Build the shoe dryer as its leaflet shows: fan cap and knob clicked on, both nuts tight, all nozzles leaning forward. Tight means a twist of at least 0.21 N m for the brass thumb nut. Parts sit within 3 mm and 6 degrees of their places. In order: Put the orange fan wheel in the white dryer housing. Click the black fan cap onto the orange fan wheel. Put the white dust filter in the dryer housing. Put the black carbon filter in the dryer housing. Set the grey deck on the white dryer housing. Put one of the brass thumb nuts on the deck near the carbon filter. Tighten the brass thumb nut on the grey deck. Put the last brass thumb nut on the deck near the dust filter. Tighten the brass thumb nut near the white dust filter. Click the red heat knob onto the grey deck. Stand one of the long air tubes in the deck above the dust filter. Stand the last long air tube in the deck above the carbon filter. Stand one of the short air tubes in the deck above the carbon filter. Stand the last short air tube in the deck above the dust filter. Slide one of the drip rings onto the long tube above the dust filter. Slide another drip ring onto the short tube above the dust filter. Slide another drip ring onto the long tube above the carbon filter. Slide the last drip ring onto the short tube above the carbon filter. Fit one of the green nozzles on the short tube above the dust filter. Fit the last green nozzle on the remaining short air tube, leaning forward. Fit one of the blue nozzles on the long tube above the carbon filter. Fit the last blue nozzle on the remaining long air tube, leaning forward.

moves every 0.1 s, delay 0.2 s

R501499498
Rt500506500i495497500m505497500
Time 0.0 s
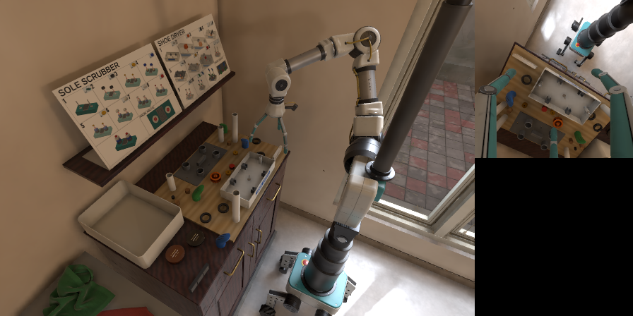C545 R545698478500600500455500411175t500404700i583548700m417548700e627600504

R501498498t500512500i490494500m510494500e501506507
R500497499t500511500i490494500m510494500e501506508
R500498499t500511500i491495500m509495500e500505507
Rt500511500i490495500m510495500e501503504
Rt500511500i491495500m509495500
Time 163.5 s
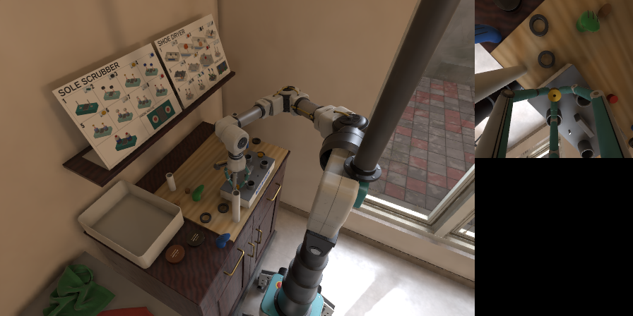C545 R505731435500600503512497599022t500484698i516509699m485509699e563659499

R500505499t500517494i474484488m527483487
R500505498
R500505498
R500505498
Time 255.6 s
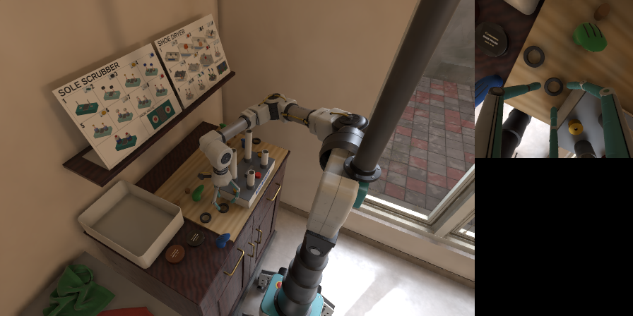C545 R490743423501600500545500589064t500462699i533519700m467519700e548663490

hold
hold
R500506498
R500513498
R500518498
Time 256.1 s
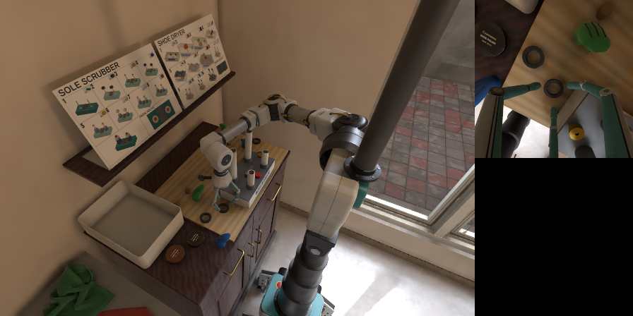C545 R490744423500600500545500589064t500462699i533519700m467519700e548664490

R500517498t500503500i497499500m503498500
R501514498t500508500i493496500m508496500
R501511498t500502499i497498499m504498499
Rt500510498i487492497m513492497
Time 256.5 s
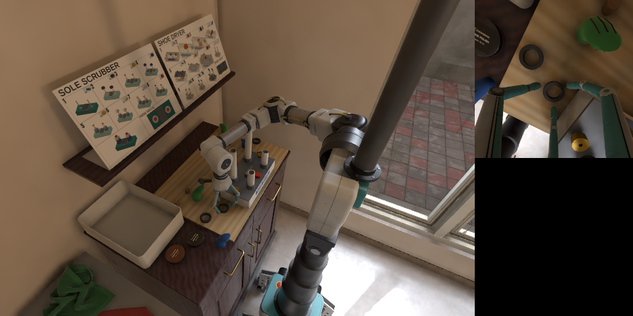C545 R490751423500600500545500589060t500464699i532518700m469518700e548667489

R500502499t500504500i497498500m504498500
R500500499t500499501i500501501m500500501
Rt500508498i489494497m512493497
Rt500518495i476486492m524487492
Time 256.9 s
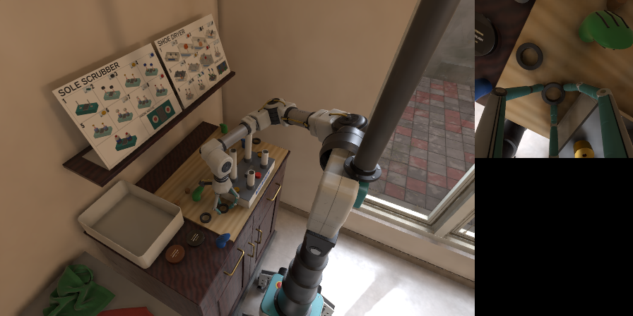C545 R490753423500600500545500589048t500469699i526515699m474515699e548668489

Rt500524493i470482489m532482488
hold
R500498499
R500490499t500521494
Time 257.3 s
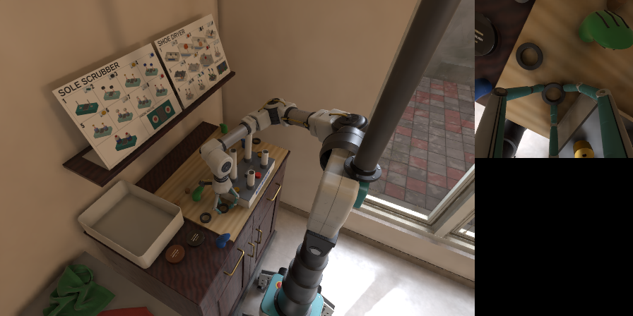C545 R490753423500600500545500589045t500471698i524515698m475514699e548668489

R500479499
R501462500
R501449502
R503438506
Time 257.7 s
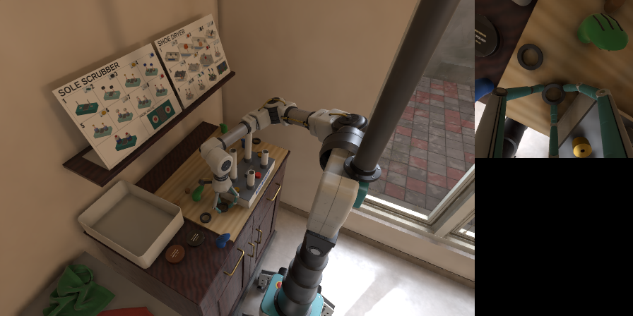C545 R490750423500600500545500589045t500471698i524514699m475514699e548666489

R504434511
R506432515e510465513
R507432517e512464513
R507433518501500499500
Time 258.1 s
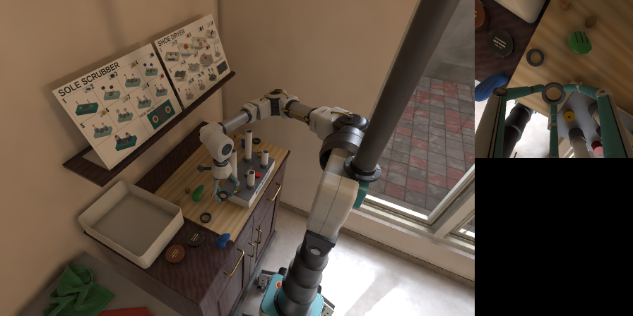C545 R491727426499600500545501589045t500471698i524514699m475514699e550654494

R508433519
R509434520
R511437523
R514447529
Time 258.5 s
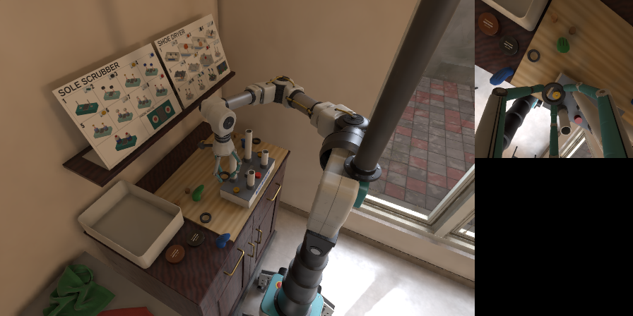C545 R493702434499600500545500589045t500471698i524514699m475514699e554641497

R516460535e537471515
R517478535e540478515
R515491531500500500500e536490512
R511502520
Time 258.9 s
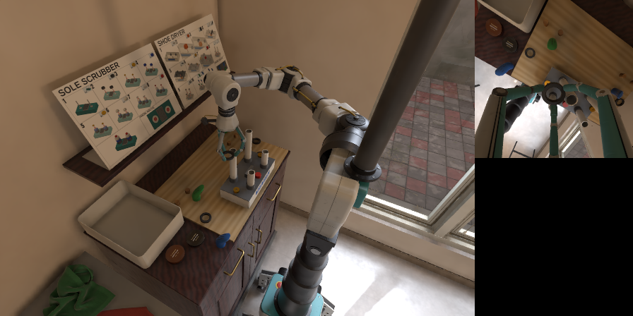C545 R497686443500600500545500589045t500471698i524514699m475514699e561634501

R505507510
R501506502
R500503498
hold
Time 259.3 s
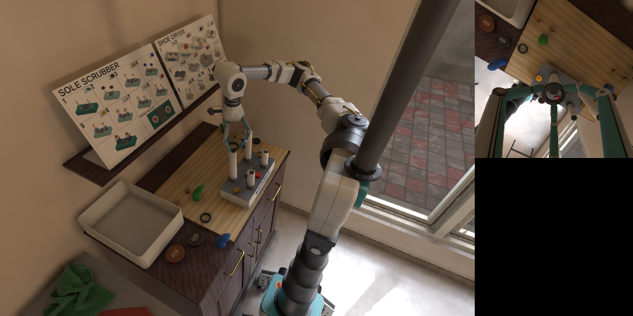C545 R502685453500600500545500589045t500471698i524514699m475514699e571632504

hold
hold
R501500499
R500501498i471482489m531484489
R500503498
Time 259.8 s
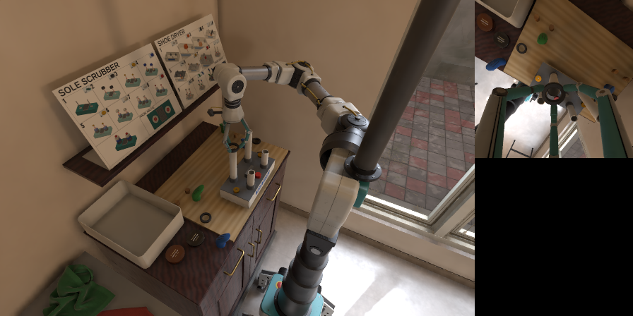C545 R502686453500600500545500589045t500471698i524514699m475514699e571632504

R500505497
R500505498
R500505498
R500505498
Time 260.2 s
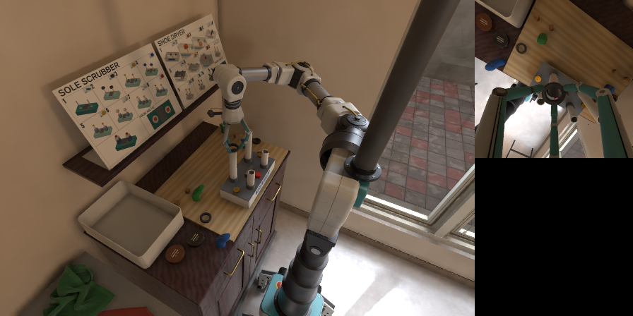C545 R501688452500600500545500589045t500471698i525514699m476515699e571633504

R501506498
R501505498
hold
hold
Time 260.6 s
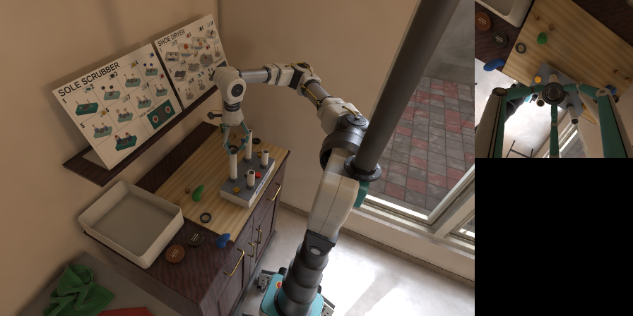C545 R501690452500600500545500589045t500471698i525514699m476515699e571634504

hold
R500510498
R500522499m530482489
R500536499
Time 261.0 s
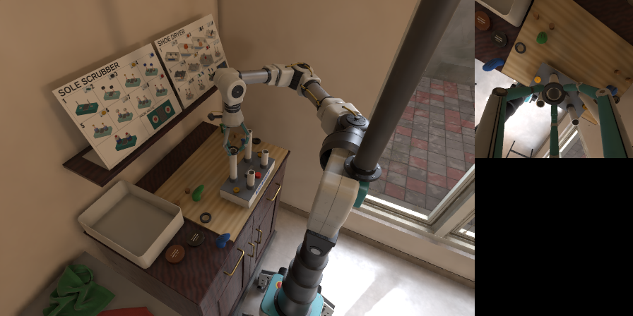C545 R501691452500600500545500589045t500471698i525514699m476515699e571635504

R500545499
R501550498
R501551498
R501545498
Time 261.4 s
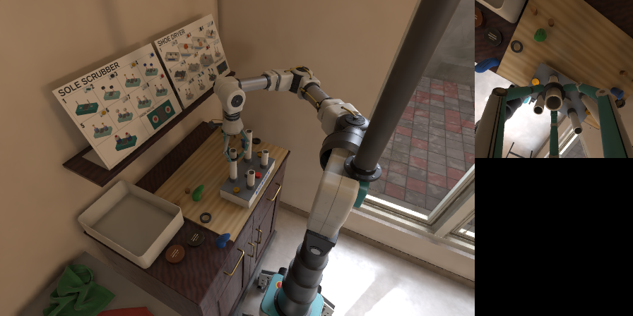C545 R501704453500600500545500589045t500471698i525514698m476515699e572642504

R500538498e505514500
R500528498e504509500
R501521498e504507500
R501515499e505504501
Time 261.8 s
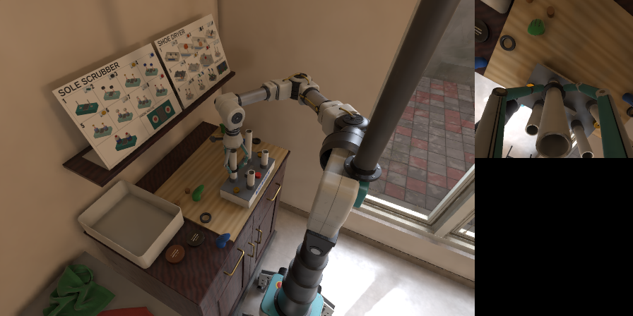C545 R501721452500600500545500589045t500471698i525514698m476515699e573647504

R501511499e505504501
R500506499
hold
hold
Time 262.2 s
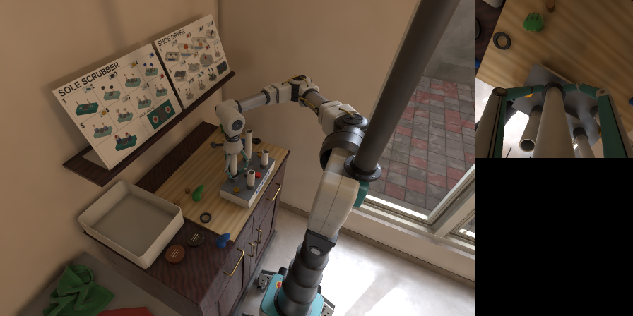C545 R501727452500600500545500589045t500471698i525514698m476515699e573649504

Ri470483489
hold
Rt500516496i477487492m523487492
Rt500505499i492495498m508496498
R501498498t500499500i501500500m500501500
Rt500499500i501500500m499501500
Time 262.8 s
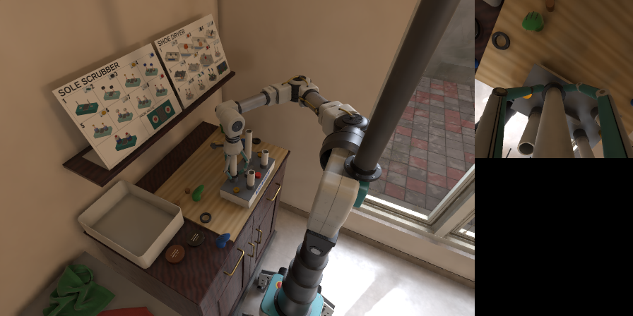C545 R501727452500600500545500589045t500470698i525514699m475515699e573649504

Rt500499500i501501500m499501500
Rt500498500i501501500m498501500
Rt500497500i502501500m498501500
Rt500498500i502501500m498501500
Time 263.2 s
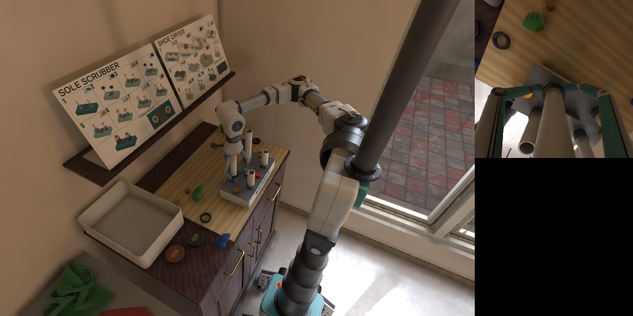C545 R501727452500600500545500589050t500468698i527516699m473516699e573649504

Ri503501500m497501500
Rt500499501
R500497499
R500490499t500499501i501501501
R500480498
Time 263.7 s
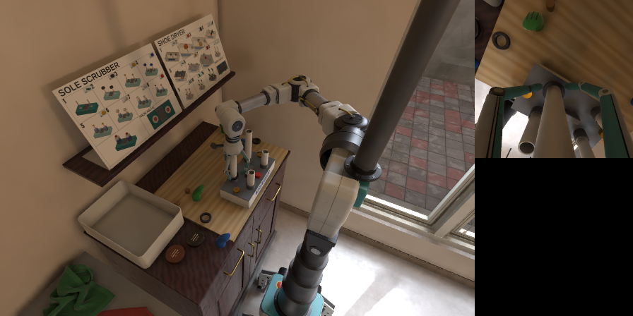C545 R501727452500600500545500589057t500465699i530517699m470518699e573649504

R500468498
R500457498
R501446498
R501440497t500497500i502501500m497501501
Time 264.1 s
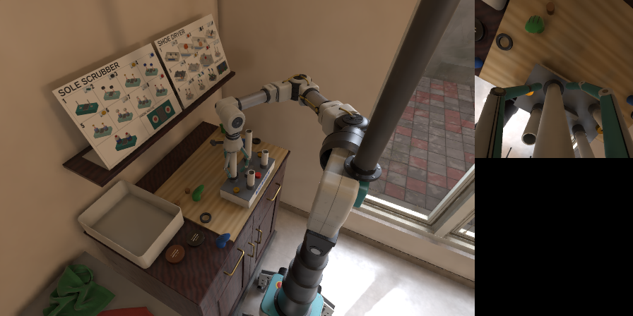C545 R501719452500600500545500589058t500464699i531518700m470518699e573645504

R499451493
R495469487m498501500
R488494475
R480511464
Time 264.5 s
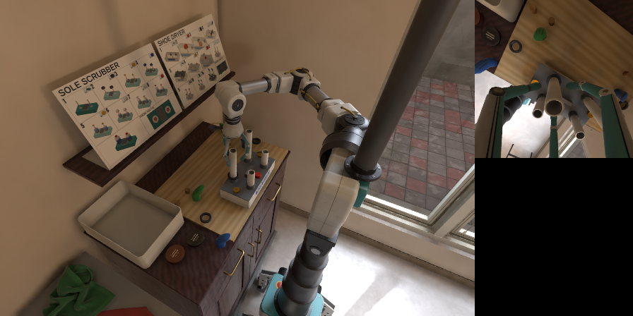C545 R501702452499600500545500589062t500462699i532519700m467519700e572639504

R474526455500501500500e459511484
R470534452e456515480
R469541453e457519477
R468545456e459522475
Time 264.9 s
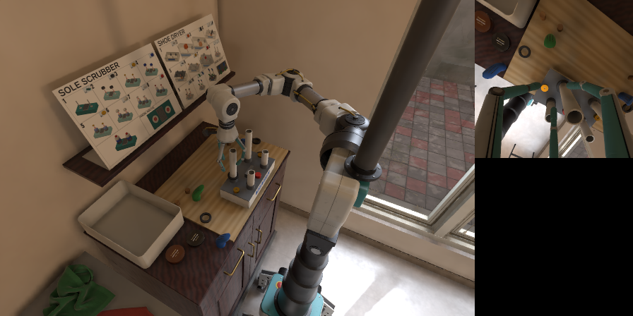C545 R494705439500600500545500589063t500462699i533519700m467519699e555642498

R468547458
R469548460
R471546463
R474544467
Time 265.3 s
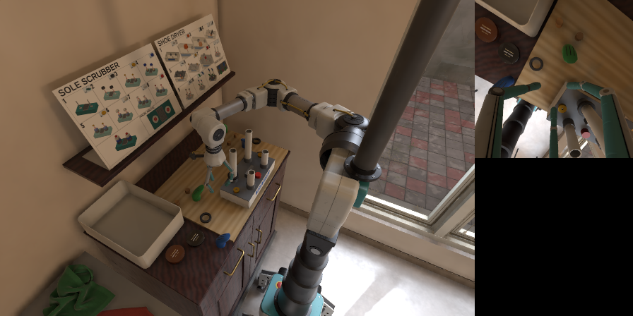C545 R483720425500600500546499589063t500462699i533519700m467519699e542648490

R480538473
R485533480
R491524488
R496517494
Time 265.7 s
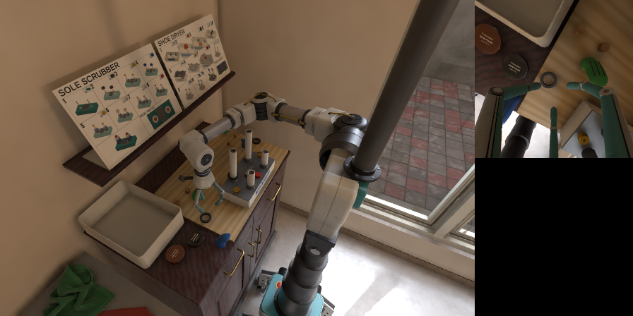C545 R473738412501600500546499589063t500462699i533519700m467519699e530658477

R499509497
hold
hold
hold
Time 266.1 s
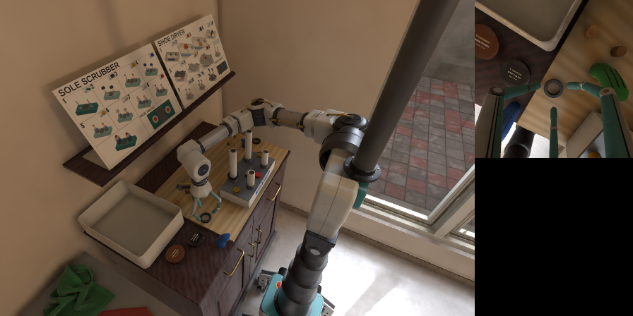C545 R471744410500600500546500589063t500462699i533519700m467519699e529661476

R501499499
hold
R501499499
hold
R501499499
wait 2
R501507499500499500500
R501514498
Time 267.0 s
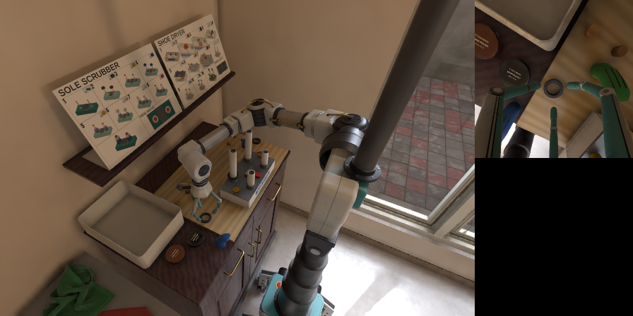C545 R471744410500600500546500589063t500462699i533519700m467519699e530661476

R502519498
R501518498t500503500i497499500m502499500
R500515499t500508500i492496500m507496500
R500511499t500502500i497498500m503499500
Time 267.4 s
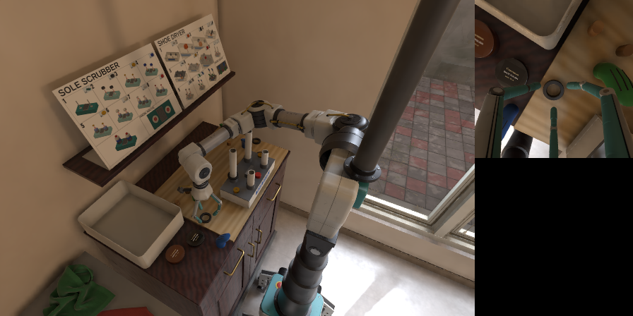C545 R471749410500600500545500589063t500462699i533519700m467519699e530664475

R500506499t500510498i487492497m513493497
Rt500504500i497498500m503498500
Rt500499501i501500501m499500501
Rt500508498i489493497m510494498
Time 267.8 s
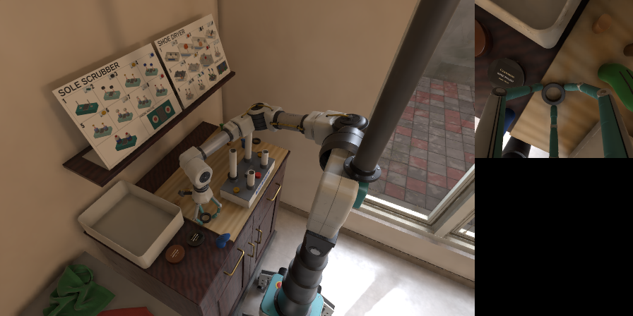C545 R471753410500600500545500589048t500469699i526515699m474515698e530665475

Rt500518495i477486493m522487493
Rt500525492i468481488m531482488
Rt500523493
R501499498m530482489
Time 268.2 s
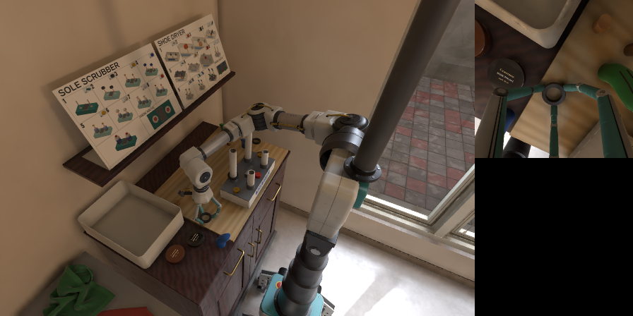C545 R471753410500600500545500589045t500471698i525515699m475515698e530665475

R502491499i470482489
R504481500i469482488
R512467503
R524459507
